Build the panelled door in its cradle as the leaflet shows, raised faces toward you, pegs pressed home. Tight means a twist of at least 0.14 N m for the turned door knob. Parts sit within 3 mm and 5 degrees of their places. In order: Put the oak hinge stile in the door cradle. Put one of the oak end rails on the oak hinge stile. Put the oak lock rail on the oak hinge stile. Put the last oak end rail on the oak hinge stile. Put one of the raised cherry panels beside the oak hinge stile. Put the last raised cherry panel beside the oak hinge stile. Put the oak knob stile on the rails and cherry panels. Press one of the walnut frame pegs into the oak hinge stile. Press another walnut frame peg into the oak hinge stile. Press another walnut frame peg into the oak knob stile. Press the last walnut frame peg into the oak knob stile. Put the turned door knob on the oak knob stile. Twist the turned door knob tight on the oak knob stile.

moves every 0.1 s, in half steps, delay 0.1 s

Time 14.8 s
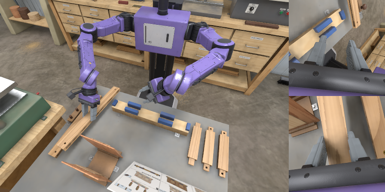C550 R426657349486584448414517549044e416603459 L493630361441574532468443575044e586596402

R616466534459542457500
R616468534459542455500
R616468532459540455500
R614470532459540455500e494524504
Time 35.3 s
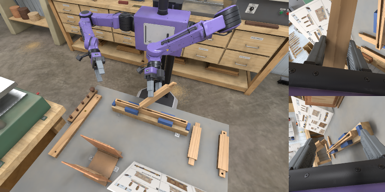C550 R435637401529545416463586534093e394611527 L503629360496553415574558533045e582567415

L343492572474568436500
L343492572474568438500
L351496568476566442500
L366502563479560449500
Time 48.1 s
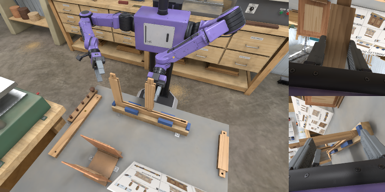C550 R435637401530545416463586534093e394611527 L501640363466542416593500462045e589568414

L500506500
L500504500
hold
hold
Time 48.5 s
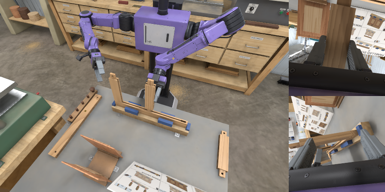C550 R435637401530545416463586534093e394611527 L501641363466542416593500462045e588569413

hold
L500504500
L500512500
L500524500e495516490
L500532500e491520485
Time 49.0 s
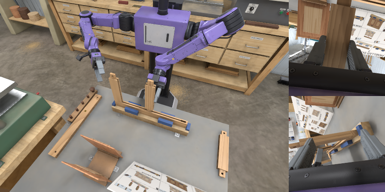C550 R435637401530545416463586534093e394611527 L501642363466542416593500462045e588569413

L500530500
L502524500
hold
hold
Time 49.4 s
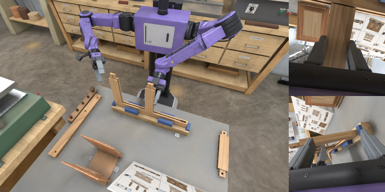C550 R435637401530545416463586534093e394611527 L501647363466542416593500462045e586572411

L500502502
hold
hold
L500504500502500500517
hold
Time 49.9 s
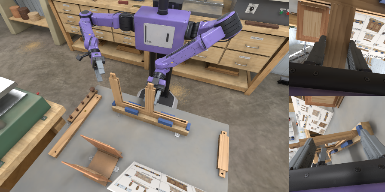C550 R435637401530545416463586534093e394611527 L501647363466541416593500462045e586572411

hold
hold
hold
hold
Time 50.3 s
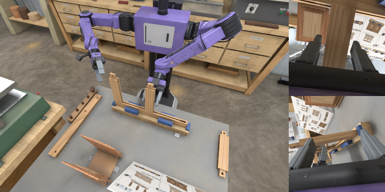C550 R435637401530545416463586534093e394611527 L501648363466542416593500462062e586573411

hold
L507498518
L518498535500498500500
L537500549503490508500
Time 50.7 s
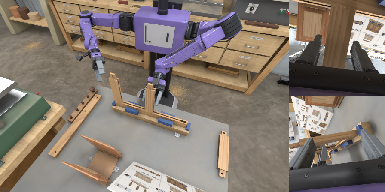C550 R435637401530545416463586534093e394611527 L502647364466542416593500462062e586572411

L559502546507478518500
L585504512514458537500
L606508471521438551500e573534493
L620510438526422566500e589548492
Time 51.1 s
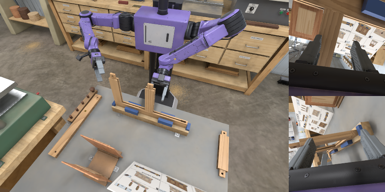C550 R435637401530545416463587534093e394611527 L511647370472542414596513476062e590571412

L627514426529416570500e597560494
L629514424529412572500
L629514426529412572500
L629514428529412574500
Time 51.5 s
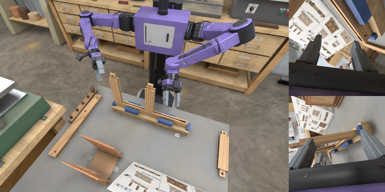C550 R435637401530545416463587534093e394611527 L531649358495551414584549524062e605579411

L627514428529414574500
L625514428529414574500
L623514430529414572500
L621514432529414572500
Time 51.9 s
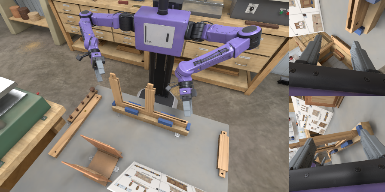C550 R435637401530545416463587534093e394611527 L552652346511566426536567565062e619588414

L619514432527414572500
L617514432527414574500
L615514431527414574500
L611516433529414572500
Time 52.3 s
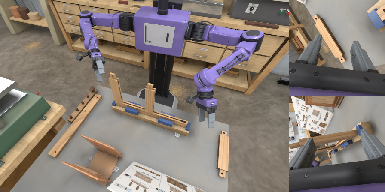C550 R435637401530545416463587534093e394611527 L571654335512582444473557578062e627595418

L607522433527416572500
L594540438528420568500
L582556443524426564500
L563560456519438551500
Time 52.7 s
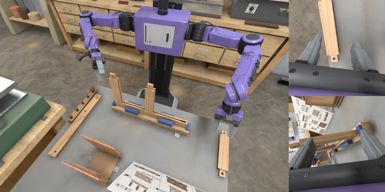C550 R435637401530545416463586534093e394611527 L587659324499593462423523559062e629600418

L546554467513454539500
L527536482509472523500
hold
hold
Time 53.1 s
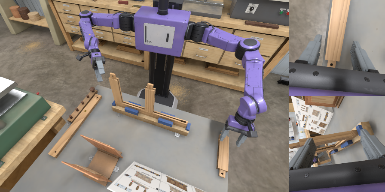C550 R435637401529545416463586534093e394611527 L595667319488594469408501538062e627605416

hold
hold
L496514496
L495532490
L491558479
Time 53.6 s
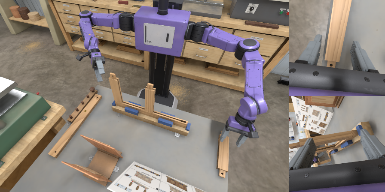C550 R435637401530545416463586534093e394611527 L595668318487594468407500538062e627605415

L488576473
L488578473
L489570477
L493548484
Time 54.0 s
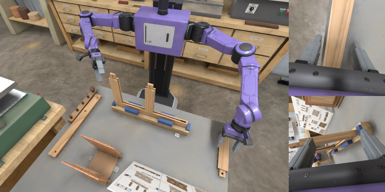C550 R435637401529545416463586534093e394611527 L593678315487594469407500538062e621609411

L497532490
hold
hold
L500502500
